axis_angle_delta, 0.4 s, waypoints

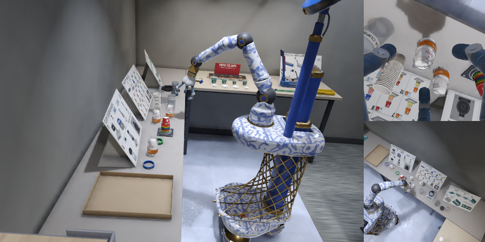R 536 -231 180, 25 -12 -96, 15 99 -8, 81, tips 0 -49 147, 42 24 146, -42 24 147. Base. Camera 542 1484 877, 0 -89 -46, -100 -3 7

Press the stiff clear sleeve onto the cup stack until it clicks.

position: 0.0 -0.2 0.0; rotation: 0.48 -0.30 -0.83 0.5; thumb: 0.0 0.0 0.0; index: 0.0 0.0 0.0; middle: 0.0 0.0 0.0
base: 1.4 -8.9 0.0
